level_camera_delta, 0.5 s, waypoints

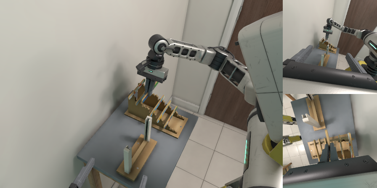R 50 644 669, -13 96 -23, -88 0 48, 5. L -39 461 224, 26 23 94, 96 8 -28, 110. Base. Camera 1685, 2 70 71, 100 -3 0

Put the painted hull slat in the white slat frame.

R476471392500500500495 L500500500 B500500500
